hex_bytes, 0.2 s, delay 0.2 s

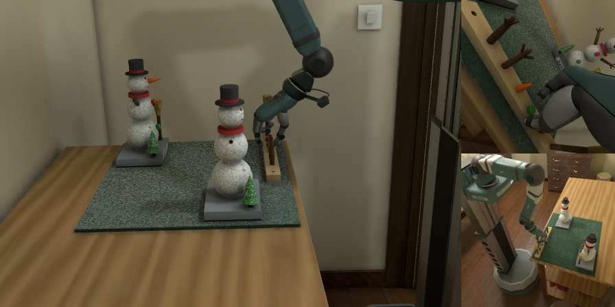R 82 475 1398, -5 97 25, -98 0 -21, 15, tips 15 26 125, 15 68 126, 6 44 74. Base. Camera 517, -1 34 94, 100 3 0

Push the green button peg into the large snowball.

800800800800800800F898018188018077CF802800800800800800800
